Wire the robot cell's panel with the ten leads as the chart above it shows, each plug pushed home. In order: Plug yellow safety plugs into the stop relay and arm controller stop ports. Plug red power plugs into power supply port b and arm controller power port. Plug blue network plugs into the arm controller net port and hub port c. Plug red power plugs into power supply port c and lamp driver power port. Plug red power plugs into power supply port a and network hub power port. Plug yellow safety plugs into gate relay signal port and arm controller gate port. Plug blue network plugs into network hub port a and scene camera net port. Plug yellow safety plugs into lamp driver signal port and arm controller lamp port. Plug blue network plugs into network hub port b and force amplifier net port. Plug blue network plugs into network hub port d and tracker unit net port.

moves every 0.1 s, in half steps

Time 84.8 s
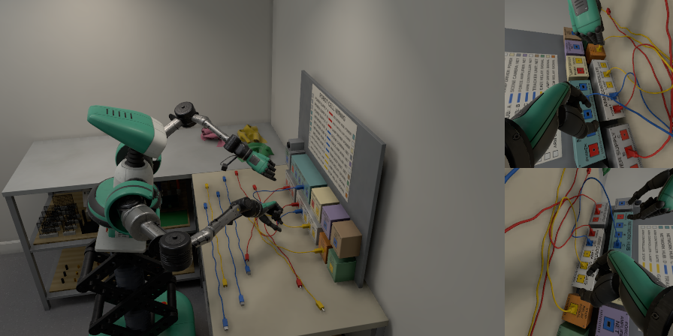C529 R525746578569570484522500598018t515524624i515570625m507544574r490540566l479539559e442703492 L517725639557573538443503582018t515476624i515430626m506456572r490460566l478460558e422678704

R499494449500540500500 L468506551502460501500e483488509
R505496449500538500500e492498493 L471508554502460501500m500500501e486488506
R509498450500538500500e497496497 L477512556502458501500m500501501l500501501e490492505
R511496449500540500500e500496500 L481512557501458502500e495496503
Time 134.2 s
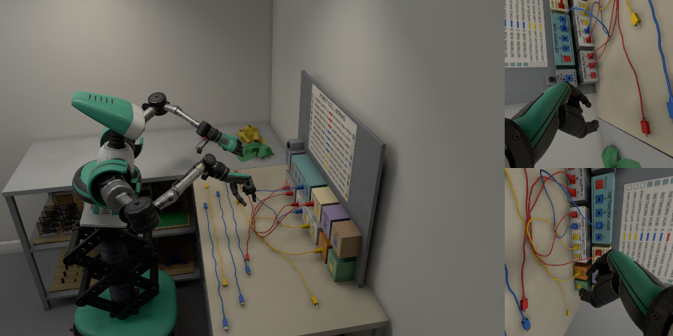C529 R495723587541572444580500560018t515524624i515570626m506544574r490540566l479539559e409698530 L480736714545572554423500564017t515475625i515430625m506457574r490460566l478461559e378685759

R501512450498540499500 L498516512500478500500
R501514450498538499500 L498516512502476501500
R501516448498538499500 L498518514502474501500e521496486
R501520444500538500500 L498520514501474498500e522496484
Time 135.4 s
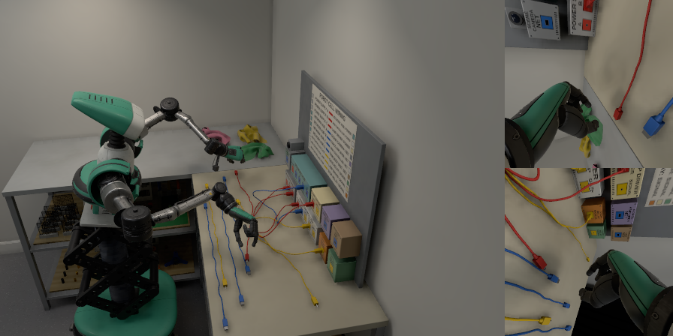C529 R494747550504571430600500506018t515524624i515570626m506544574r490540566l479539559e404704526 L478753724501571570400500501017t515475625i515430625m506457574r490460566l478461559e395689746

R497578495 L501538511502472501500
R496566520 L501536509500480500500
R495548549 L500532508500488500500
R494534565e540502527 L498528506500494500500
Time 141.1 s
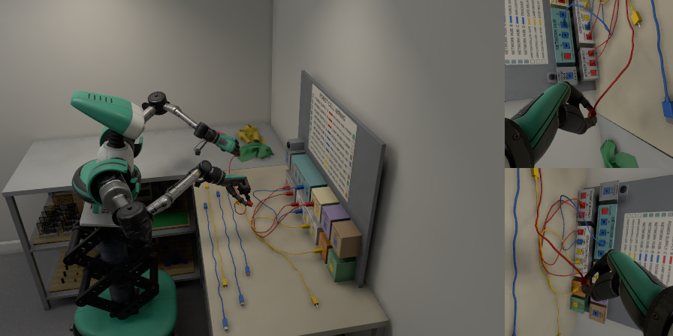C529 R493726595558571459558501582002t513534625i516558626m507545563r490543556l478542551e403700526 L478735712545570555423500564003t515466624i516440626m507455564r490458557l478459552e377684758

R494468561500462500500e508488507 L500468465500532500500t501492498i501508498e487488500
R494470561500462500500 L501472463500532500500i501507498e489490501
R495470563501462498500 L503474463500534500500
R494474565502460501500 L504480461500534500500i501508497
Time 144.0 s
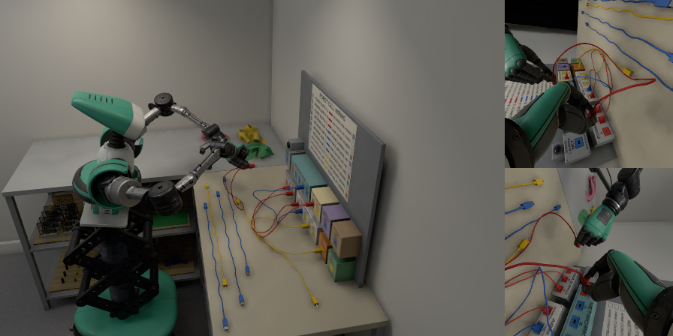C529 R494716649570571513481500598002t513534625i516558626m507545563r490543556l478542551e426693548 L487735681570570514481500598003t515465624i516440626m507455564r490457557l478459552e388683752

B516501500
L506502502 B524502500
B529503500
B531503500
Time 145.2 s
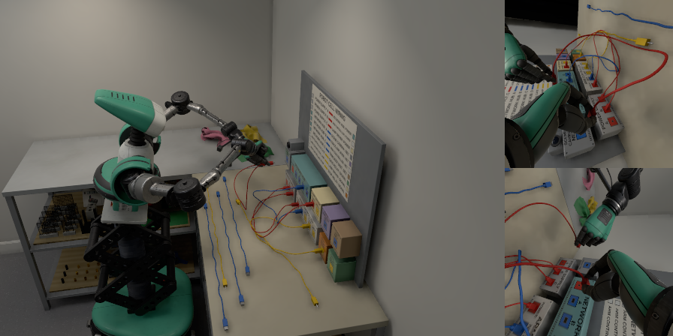C529 R514716654570571513481500598002t513534625i516558626m507545563r490543556l478542551e445693553 L507735687570570514481500598003t515465624i516440626m507455564r490457557l478459552e408683758

Rt505519494
hold
hold
hold
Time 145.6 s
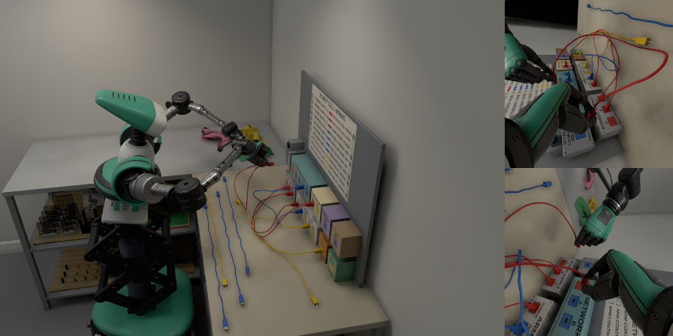C529 R514716655569571513481500598003t513534625i516558626m507545563r490543556l478542551e445693554 L508736688569571514481500598003t515465624i516440626m507455564r490457557l478459552e408683758

R500500500 L502502501
R506502502 L508508500
R515506507 L521522498
R523508513 L534538498
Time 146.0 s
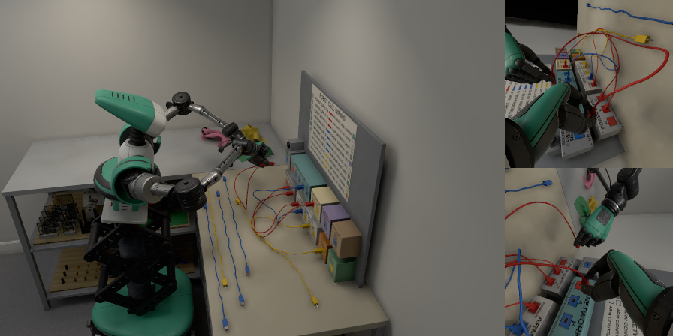C529 R516717655569571513481500598003t514534625i516558626m507545563r490543556l478542551e446693554 L509738687569571514481500598003t515465624i516440626m507455564r490457557l478459552e409684757

R532516518 L545560497
R540520519 L551576499t502492498
R543524517 L552582499t502490497i501509497e543544469
R541520517 L554578502t502489496i501511496m500500499e542546467
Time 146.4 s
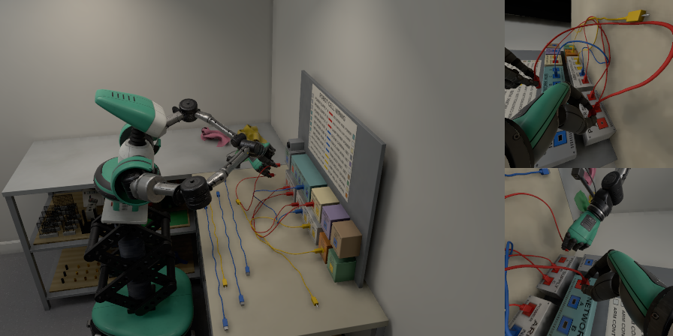C529 R523721659569571513481500598003t514534625i516558626m507545563r490543556l478542551e450695560 L519752687569571514481500598003t515465624i516440626m507455564r490457557l478459552e418692751

R534516513 L547560504t502487496i502513496r500499499l500500499e531548474
R525508508 L536542505t502486495i502514495e522546482
R513502504 L522520503t502485495i502515495e512528489
R506502502 L508510500t502487496i502513496e506516495
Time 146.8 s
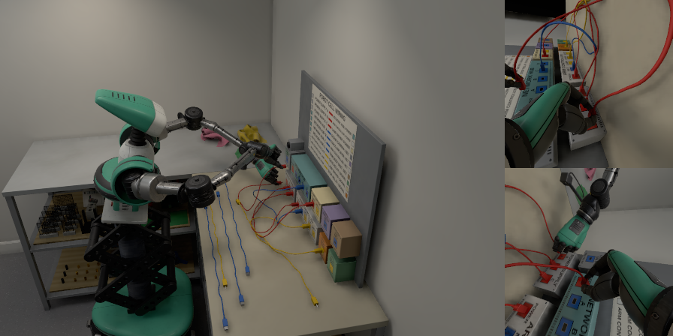C529 R529723661569571513481500598003t514534625i516558626m507545563r490543556l478542551e452696565 L527762688569571514481500598002t515465624i516440625m507455563r490457556l478459551e423701747

L503500499t501492498i501508498e503502497
Lt501494498i501507498e500502500
L500498500m500500501r500501500l501500501
Rt503519494 Lt501493498r500501501
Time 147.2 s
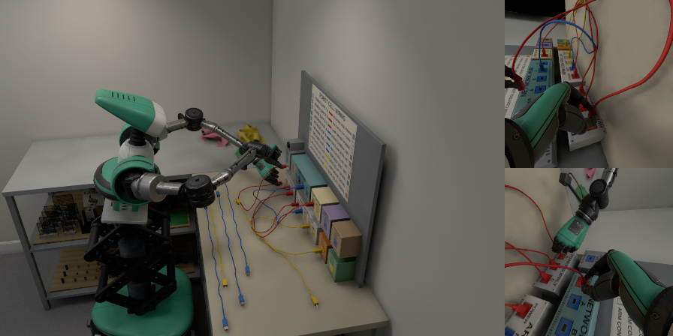C529 R529723661569571513481500598003t514534625i516558626m507545563r490543556l478542551e452696565 L528762688570571513481500598003t515466624i516440626m507455563r490457556l478459551e423702747

hold
L503498503
L510498507501498503500
L514498509
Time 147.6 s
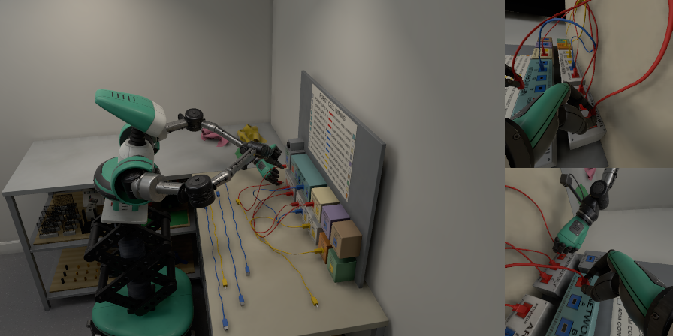C529 R529723661570571513481500598003t513534625i516558626m507545563r490543556l478542551e452696565 L529762689569571514480499598003t515466624i516440626m507456564r490458557l479459552e424703746

L515498505
L513500504
L512500502
L510500501
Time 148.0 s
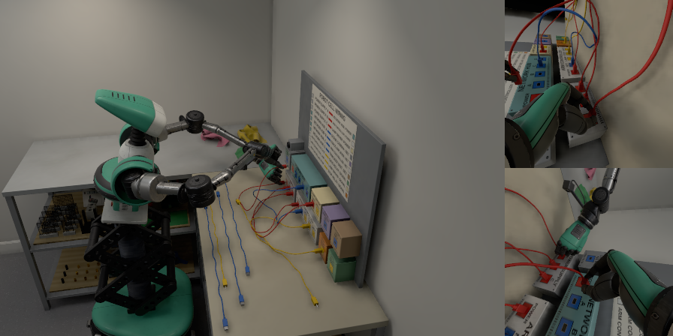C529 R529723661570571513481500598003t513534625i516558626m507545563r490543556l478542551e452696565 L532762689569571514480499598003t515466624i516440626m507456564r490458557l479459552e425705745

L504500501
hold
Lt500491497i501508497
Lt501489497i502510497r500500499
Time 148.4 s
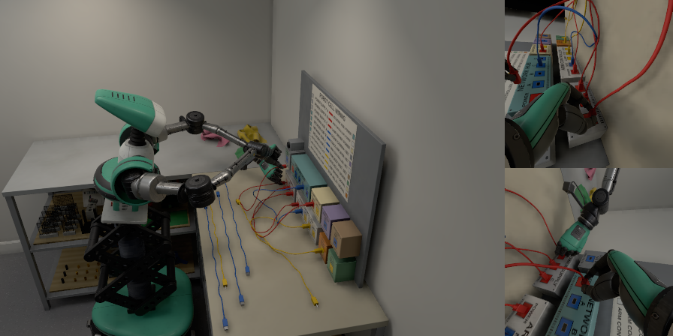C529 R529723661570571513481500598003t513534625i516558626m507545563r490543556l478542551e452696565 L532762689569571514480499598003t516466624i516440625m507455564r490458557l479459552e425705745

Lt502482494i503517494r499500500
L505500504t503472488i505527487
L508500507t504466483i506534481
L510502507m500500499r500499499
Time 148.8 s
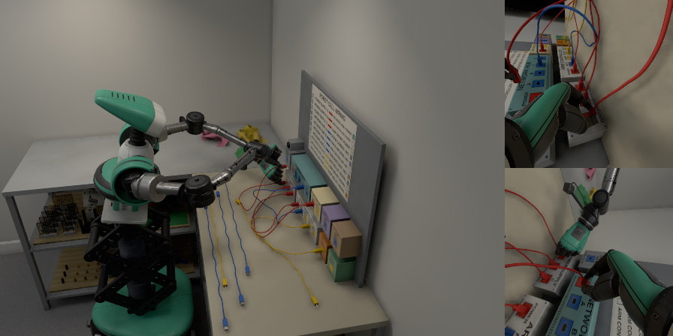C529 R529723661570571513481500598003t513534625i516558626m507545563r490543556l478542551e452696565 L533762690569571514480499598001t516464624i517441625m507455564r489458557l478459552e425706745

L510502507500500500500l500500499
Li506533482
hold
L507502504500500500500
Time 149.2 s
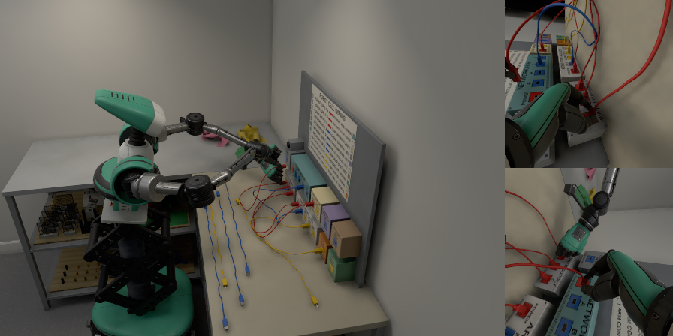C529 R529723661570571513481500598003t513534625i516558626m507545563r490543556l478542551e452696565 L533762690569572514481500598001t515464624i516441625m507455563r490457556l478459551e425707744

hold
hold
hold
L510500507
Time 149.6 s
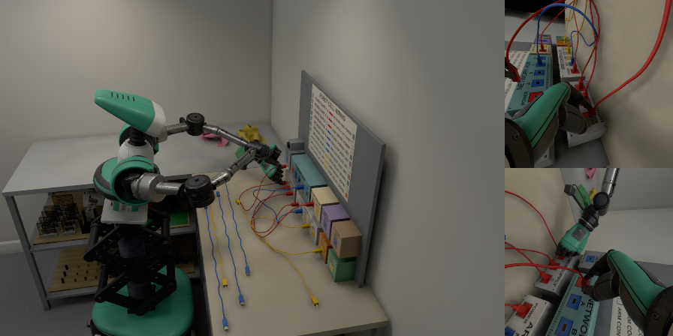C529 R529723661570571513481500598003t513534625i516558626m507545563r490543556l478542551e452696565 L533762690568572513481500598001t516464624i516441625m507455563r490457556l478459551e425708744

L516502509
L518502510
L519502512
L521502513
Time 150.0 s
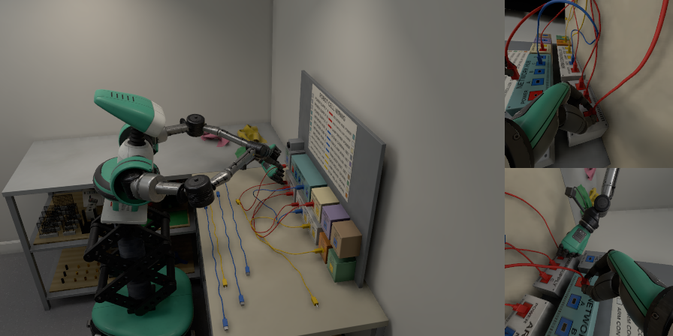C529 R529723661570571513481500598003t513534625i516558626m507545563r490543556l478542551e452696565 L535762690568572513482500598001t516464624i516441625m507455563r490457556l478459551e426709743

hold
L515502513
L514502515
L515502513
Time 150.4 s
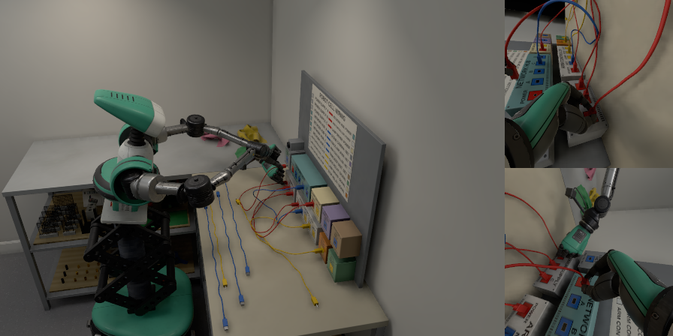C529 R529723661570570513481500598003t513534625i516558626m507545563r490543556l478542551e452696565 L535762690568572513482500598000t517463623i516440625m507455563r490457556l478459551e426709743

L515500511
L514502510
L516504509
L515504511
L515504513
hold
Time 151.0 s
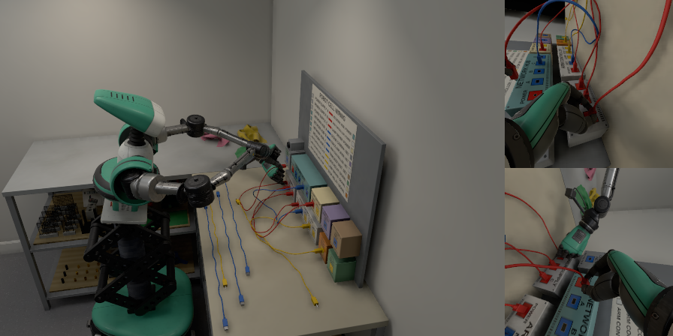C529 R529723661570570513481500598003t513534625i516558626m507545563r490543556l478542551e452696565 L535762690568572513482500598000t517463623i516440625m507455563r490457556l478459551e426709743

hold
L515502513
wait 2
L506502506
L499500502
L496500501e496482505
